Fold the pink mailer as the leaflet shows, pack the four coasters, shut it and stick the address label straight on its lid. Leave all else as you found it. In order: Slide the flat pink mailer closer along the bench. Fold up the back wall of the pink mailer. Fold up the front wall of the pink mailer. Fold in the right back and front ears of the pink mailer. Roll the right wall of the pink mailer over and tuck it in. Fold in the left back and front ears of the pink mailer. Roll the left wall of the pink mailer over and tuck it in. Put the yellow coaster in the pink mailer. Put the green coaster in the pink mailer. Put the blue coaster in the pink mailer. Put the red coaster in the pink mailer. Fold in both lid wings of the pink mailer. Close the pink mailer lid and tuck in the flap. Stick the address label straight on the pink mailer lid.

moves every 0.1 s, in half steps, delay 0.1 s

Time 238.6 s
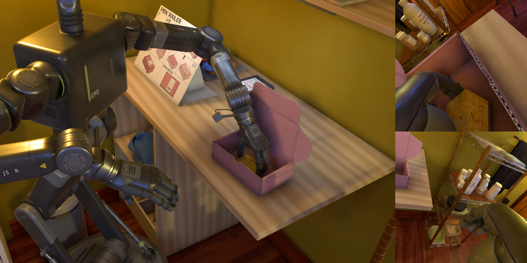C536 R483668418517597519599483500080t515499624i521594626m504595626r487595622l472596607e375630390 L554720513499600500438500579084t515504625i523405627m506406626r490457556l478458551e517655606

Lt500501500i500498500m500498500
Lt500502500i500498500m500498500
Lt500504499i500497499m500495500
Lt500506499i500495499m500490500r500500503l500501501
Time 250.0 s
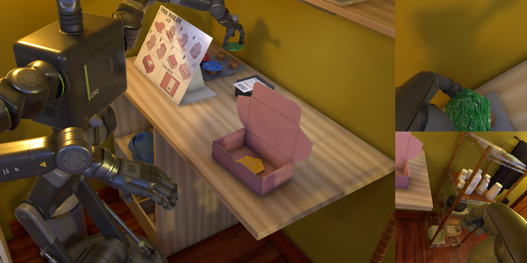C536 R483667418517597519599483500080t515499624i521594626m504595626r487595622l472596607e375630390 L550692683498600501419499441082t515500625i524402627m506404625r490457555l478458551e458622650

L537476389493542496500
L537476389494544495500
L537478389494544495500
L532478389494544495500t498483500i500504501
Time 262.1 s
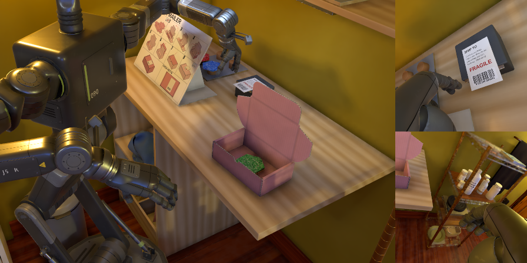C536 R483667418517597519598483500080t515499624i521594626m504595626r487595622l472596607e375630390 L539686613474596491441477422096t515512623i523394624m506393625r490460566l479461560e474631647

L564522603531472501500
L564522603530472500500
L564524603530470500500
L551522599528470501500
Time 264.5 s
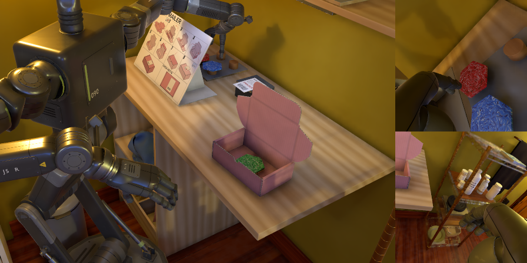C536 R483667418517597519598483500080t515499624i521594626m504595626r487595622l472596607e375630390 L527695676485598489558500418096t515512623i523394624m506393625r490460566l479461560e473630647

L502498494
L502496494
hold
hold
L501498496
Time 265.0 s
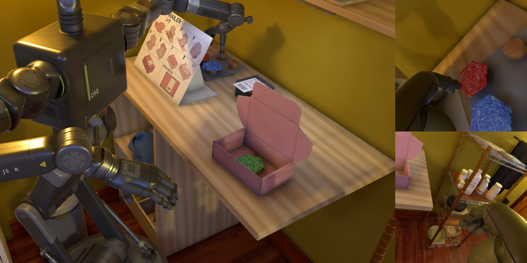C536 R483667418517597519598483500080t515499624i521594626m504595626r487595622l472596607e375630390 L527695675484598489557500418096t515512623i523394624m506393625r490460566l479461560e473630647

hold
L503502497
L501526499500506500500
L504556498500514500500
L504566498500514500500
L504558498
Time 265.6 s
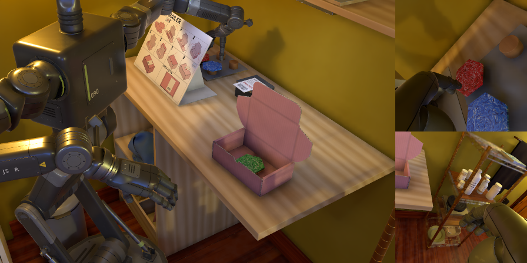C536 R483667418517597519598483500080t515499624i521594626m504595626r487595622l472596607e375630390 L528700675484598489554500416096t515512623i523394624m506393625r490460566l479461560e474630647

L501546499
L500540497
L500528497
hold
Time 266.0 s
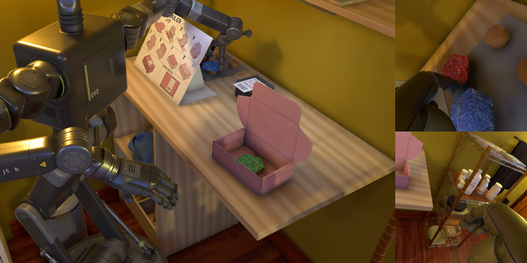C536 R483667418517597519598483500080t515499624i521594626m504595626r487595622l472596607e375630390 L528710675484598490552500414096t515512623i523394624m506393625r490460566l479461560e477632646

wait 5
L500496497
hold
hold
hold
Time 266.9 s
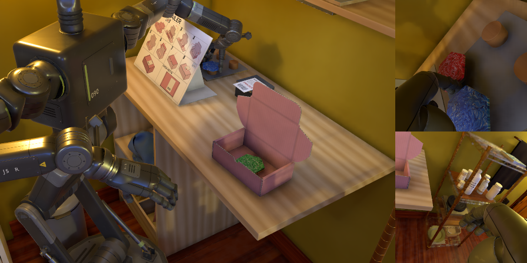C536 R483667418517597519598483500080t515499624i521594626m504595626r487595622l472596607e375630390 L528712675484598490552500414096t515512623i523394624m506393625r490460566l479461560e478632646

L501498499t500490502i500505501m501505500
hold
Lt500492501i500505501m500505500
Lt500495500i500505500m500505500
Li500505500m500505500
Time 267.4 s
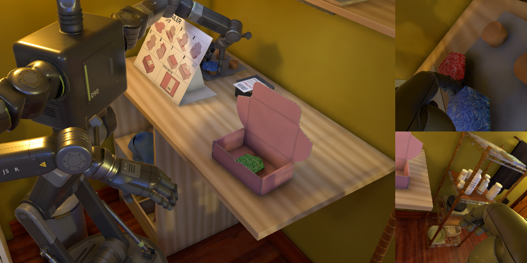C536 R483667418517597519598483500080t515499624i521594626m504595626r487595622l472596607e375630390 L528712675484598490552500414089t515503625i523399625m507398625r490460566l479461560e478632646

Lt500496500i500499500m500505500
Lt500501500m500505500
Lt500494501i500504501m500502500l500500499
Lt500486501i500509501m500505500r500500498l500500498
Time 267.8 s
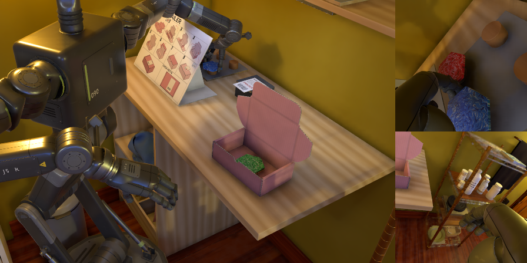C536 R483667418517597519598483500080t515499624i521594626m504595626r487595622l472596607e375630390 L528712675484598490552500414085t515502624i523400625m506403625r490460566l479461560e478632646

Lt500479501i500511501m500508500r500500497l501500497
Lr500500497
Lr500500497l501500497
Lm500509500r500500497
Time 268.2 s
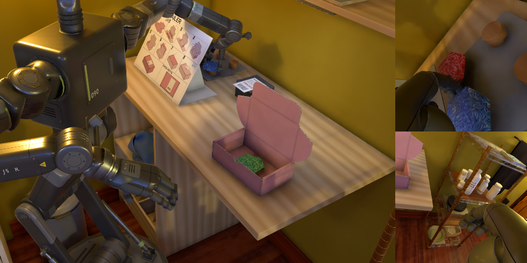C536 R483667418517597519598483500080t515499624i521594626m504595626r487595622l472596607e375630390 L528712675484598490552500414082t515500625i524404626m507403625r490460563l479461557e478632646

Lt501482500r500500497l500500498
Li499509501r500500497l500500498
hold
Lr500499498l500499498
hold
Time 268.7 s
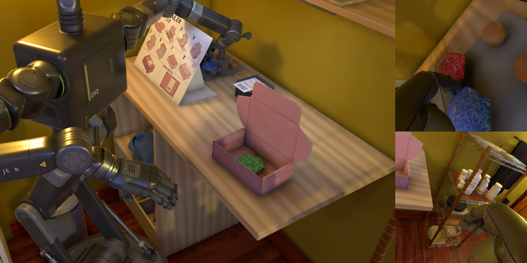C536 R483667418517597519598483500080t515499624i521594626m504595626r487595622l472596607e375630390 L528712675484598490552500414082t515500624i524403626m507403625r491460558l479460553e478632646

hold
L500458500r499499499l500499499
L504422498500502500500
L519410490500512500500
L538430475499524501500m499509500r500499499l500499499
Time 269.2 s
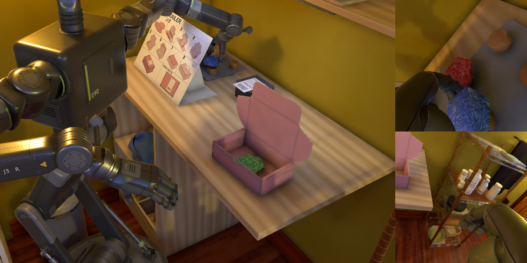C536 R483667419517597519599483500080t515499624i521594626m504595626r487595622l472596607e375630390 L528704676484598490551499414082t515500624i524403626m507403625r490459557l479459552e475631646

L563456460499534504500
L578474452499540504500
L586484448497544503500r500498499
L585486447497544503500
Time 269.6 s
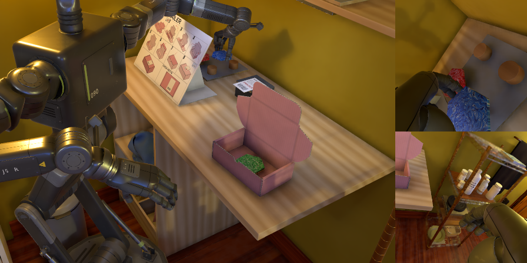C536 R483667418517597519598483500080t515499624i521594626m504595626r487595622l472596607e375630390 L540696669480598493531499405082t515500624i523403626m506403625r490458556l478458551e479631645

L583486448497544503500
L580486446497544503500
L570484445497544503500
L557484439496544502500
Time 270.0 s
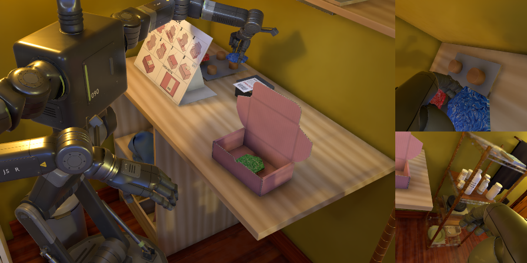C536 R483667418517597519599483500080t515499624i521594626m504595626r487595622l472596607e375630390 L555694660476597497502497400082t515500624i523403626m506403625r490457556l478458551e487633641

L537482431492544500500
L517480421487542499500
L488478409482538500500
L463476400476536500500
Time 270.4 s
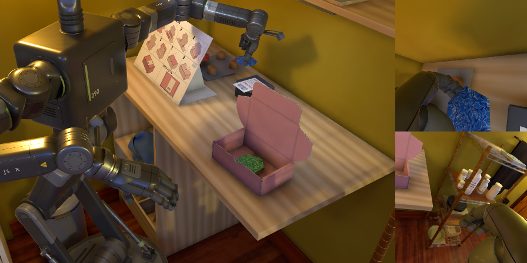C536 R483668418517597519599483500080t515499624i521594626m504595626r487595622l472596607e375630390 L561691647475597498475492404082t515500624i523403626m506403625r490457556l478458551e490634640

L446476395473536500500
L438476392473536500500
L435476389473536500500
Re500498500 L435476389472536502500e458498517
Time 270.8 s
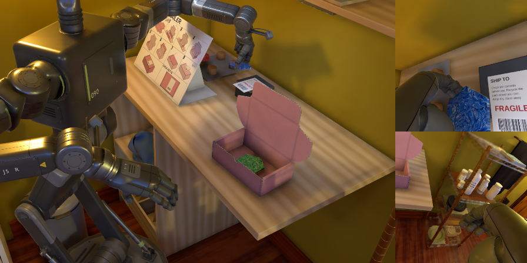C536 R483668418517597519599483500080t515499624i521594626m504595626r487595622l472596607e375630390 L552687627474596489453477415082t515500624i523403626m506403625r490457556l478458551e481631644

L435480389472536502500
L438484392473536503500
L446490401483538507500
L455494412492542509500
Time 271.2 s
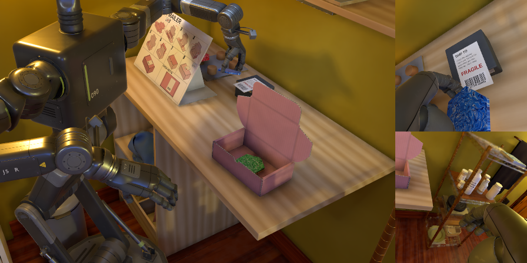C536 R483668418517597519599483500080t515499624i521594626m504595626r487595622l472596607e375630390 L540683606470593480435465433082t515500624i523403626m506403625r490457556l478458551e474631647

L464498420499542510500
L464502423501544511500
L466502424501544511500
L464504423502544510500
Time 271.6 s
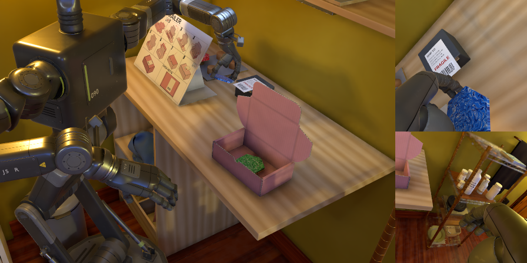C536 R483668418517597519598483500080t515499624i521594626m504595626r487595622l472596607e375630390 L532683592460591490421460454082t515500624i523403626m506403625r490457556l478458551e478631645

L466502424502542510500
L464504423502542510500
L464504423502544510500
L464504423502544510500
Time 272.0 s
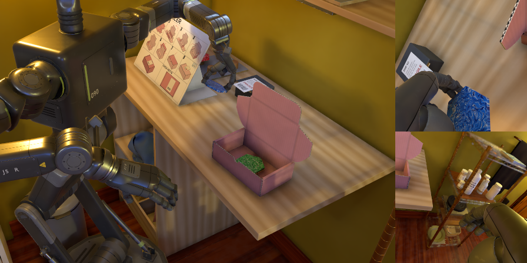C536 R483668418517597519598483500080t515499624i521594626m504595626r487595622l472596607e375630390 L524684576453588505413454480082t515500624i523403626m506403625r490457556l478458551e490632640

L464504423502544510500e563502460
Re501502499 L464504423502542510500e562500454
L466504424500542508500
L466504424500544508500
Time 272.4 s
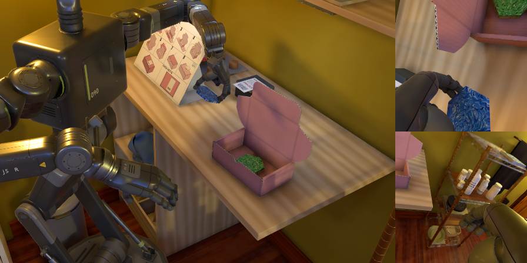C536 R483668418517597519598483500080t515499624i521594626m504595626r487595622l472596607e375629390 L518685564451585519413450501082t515500624i523403626m506403625r490457556l478458551e498632634

L474504426502544510500
L484506427500544508500
L499508429497540500500
L513510428491536492500
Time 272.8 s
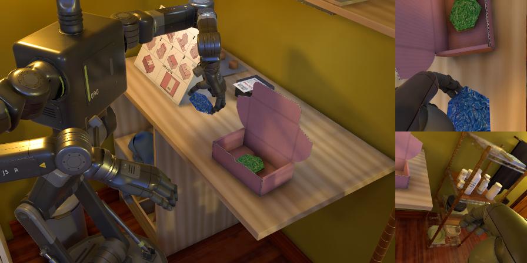C536 R483668418517597519599483500080t515499624i521594626m504595626r487595622l472596607e375630390 L513686551454582533420445525082t515500624i523403626m506403625r490457556l478458551e511634622

L533512430486532482500
L549512433483530477500
L564514437481530473500
L573516439480528471500e510508485
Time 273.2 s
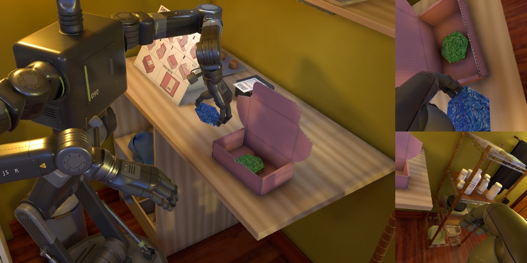C536 R483668418517597519599483500080t515499624i521594626m504595626r487595622l472596607e375630390 L521688538471589534422457546082t515500624i523403626m506403625r490457556l478458551e517636613

L577518440480528471500
L580516440477530472500
L580516440477530472500
L580518443477530472500
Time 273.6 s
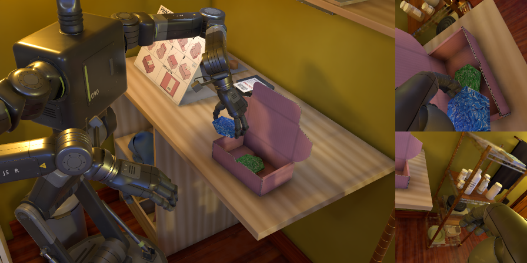C536 R483668418517597519599483500080t515499624i521594626m504595626r487595622l472596607e375630390 L536692525493596526427478565082t515500624i523403626m506403625r490457556l478458551e520638609

L575528446480528471500
L568540451483524474500
L555570463488516484500e503534481
L541594475t499482500i499510501m501509500e503540479
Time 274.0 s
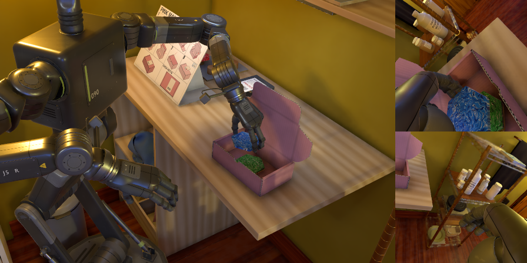C536 R483668418517597519599483500080t515499624i521594626m504595626r487595622l472596607e375630390 L550698514513598514438497578082t515500624i523403626m506403625r490457556l478458551e520643606

L523586489e500538482
L508560497e498530490
L501536501e497518497
L499530504t502482501e497512500
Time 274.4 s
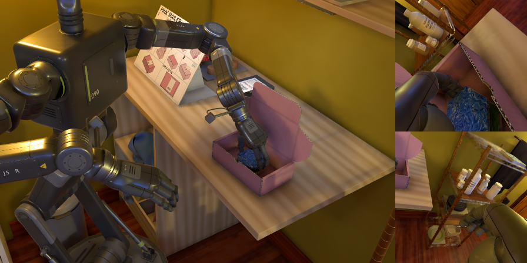C536 R483668418517597519599483500080t515499624i521594626m504595626r487595622l472596607e375630390 L554713511514598512439499579082t514500624i523404626m507403625r490457556l478458551e521650603

L499518504
hold
L499500501499500499500
L499498501
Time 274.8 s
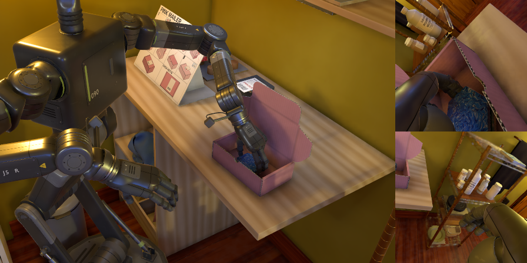C536 R483668418517597519599483500080t515499624i521594626m504595626r487595622l472596607e375630390 L554716512515598512439500579082t515500625i523404626m507403625r490457556l478458551e520651602

hold
L501496501
Lt500491501i500505501m500504500
Lt499500500i500501500m500501500
Lt500501500i500499500m500499500
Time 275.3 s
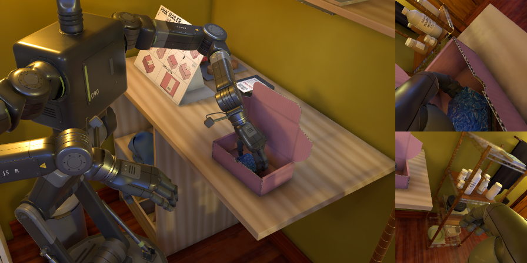C536 R483668418517597519599483500080t515499624i521594626m504595626r487595622l472596607e375630390 L554716512515598511439500579082t515501624i523404626m507403625r490457556l478458551e520652603

Lt500501500i500498500m500498500
Lt500501500i500497500m500497500
Lt500502500i500497500m500497500
Lt500509499i500494499m500493500r500502504l500501503
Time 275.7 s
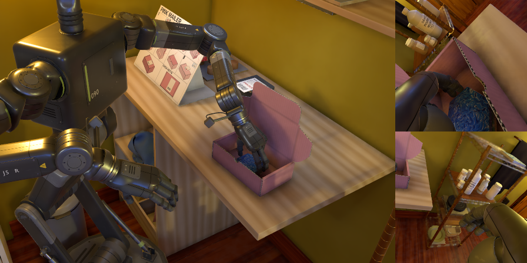C536 R483668418517597519599483500080t515499624i521594626m504595626r487595622l472596607e375630390 L554716512515598511439500579088t514503624i524401625m507401625r490457556l478458551e520651602

Li500494499
Lt501506499r500502507l501502506
Lm499498500
Lr500500504l500500503
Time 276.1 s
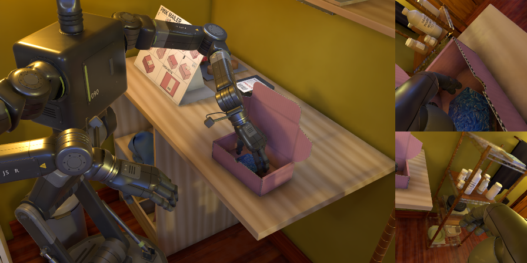C536 R483668418517597519599483500080t515499624i521594626m504595626r487595622l472596607e375630390 L554716512515598511439500579096t515512623i524394624m507394625r490459562l479460556e520651602

Lr500500502l500500502
Lr500500502l500500502
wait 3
L499474501
L497430500501500499500
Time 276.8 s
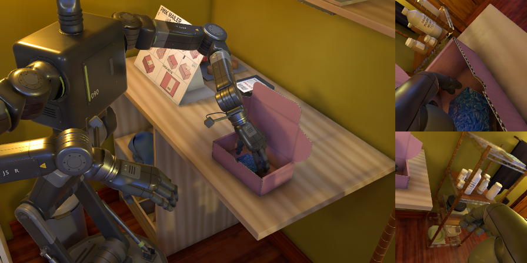C536 R483668418517597519599483500080t515499624i521594626m504595626r487595622l472596607e375630390 L554716512515598511439500579096t515512623i524394624m506393625r490459566l478461559e520651602

L490396505503498500500
L477394517504494504500
L459416534506488514500
L446442548508480524500e493462526
